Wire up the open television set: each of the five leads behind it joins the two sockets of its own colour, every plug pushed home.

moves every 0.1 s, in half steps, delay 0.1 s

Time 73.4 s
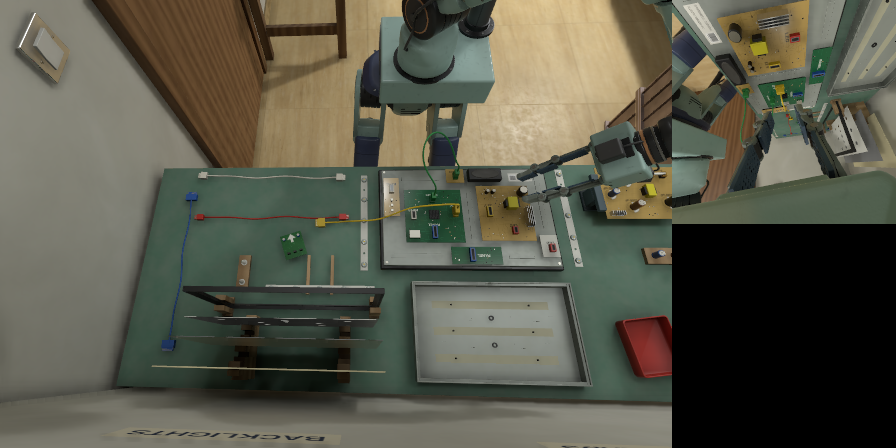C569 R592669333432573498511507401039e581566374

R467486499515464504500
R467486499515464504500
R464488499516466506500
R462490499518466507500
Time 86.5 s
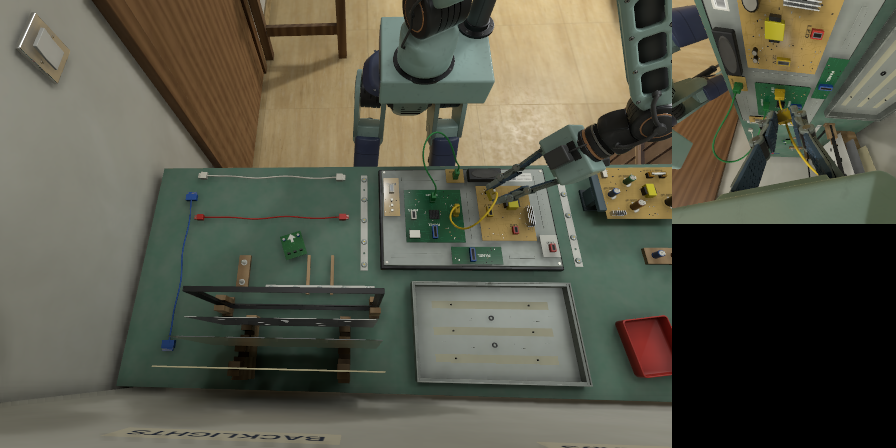C569 R582680335444583494525510404023e572560377

R533550501481530505500
R530552502481530505500
R521552502483524501500
R514552502486518501500
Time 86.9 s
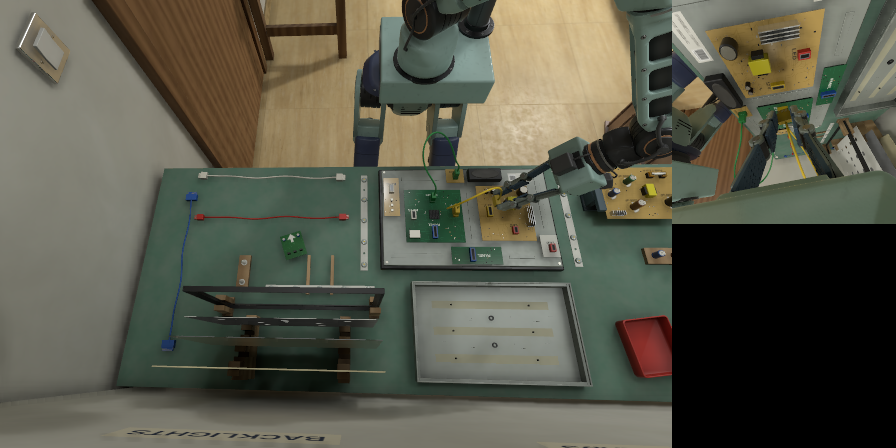C569 R588691335441580495503497400023e583569372

R507538501
R503526500497504500500e507518485
R502514501
R500508500
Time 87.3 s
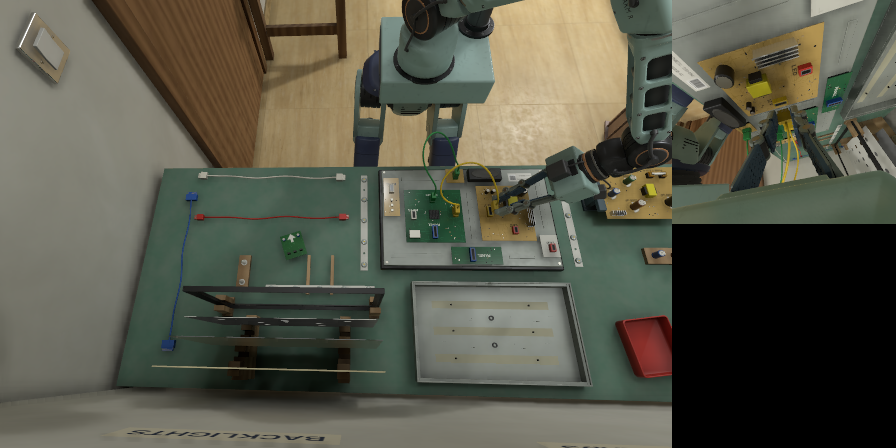C569 R589697335440580495499493400023e586573369

hold
R500500500
hold
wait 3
R502506501490498499500e516494519
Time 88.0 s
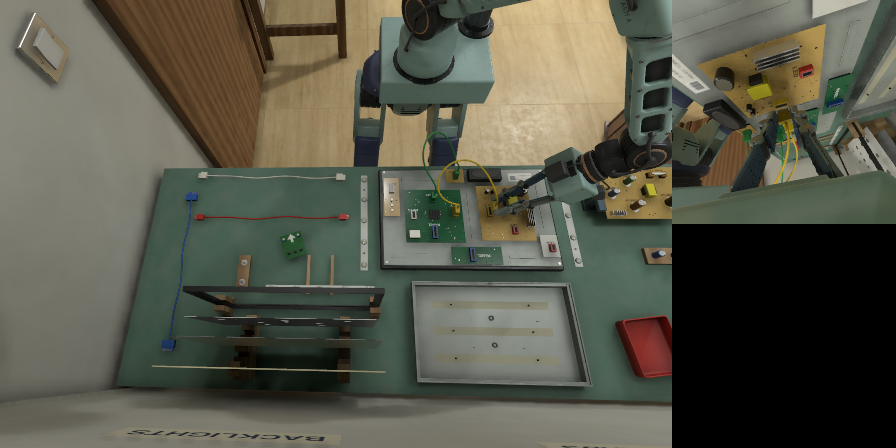C569 R589698335440580495499493400023e586573369

R502514504483496499500e530490536
R502512504486496498500e530494533
R500510500e520500517
R496506499e511502509
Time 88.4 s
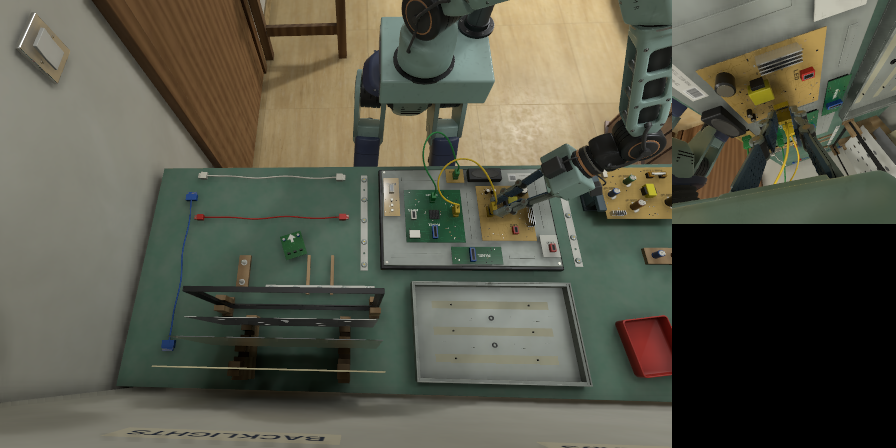C569 R590700336441580487501484401023e591572375

R492504501e508500506
R496502505e508500509
R498504506502500501500e512504507
R497508503507500501500e510510498
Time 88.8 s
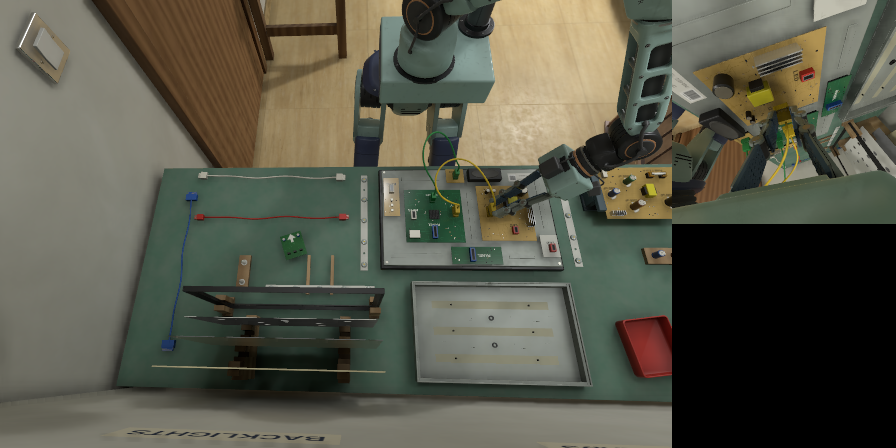C569 R589700336442580487501484401023e593572377

R498512499510500501500e506512490
R497514497508502499500e503512490
hold
hold
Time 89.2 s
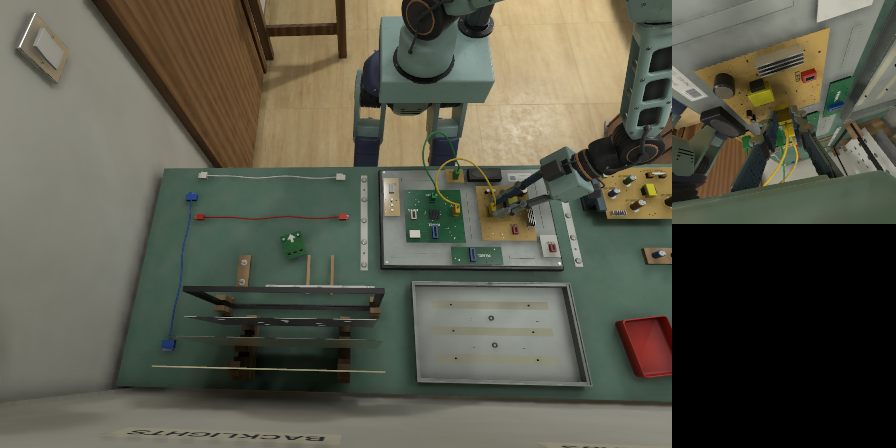C569 R590701335441580491501489401023e594573376

hold
hold
R496514499
R496516499
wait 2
R494522500
R493526499
R494528498
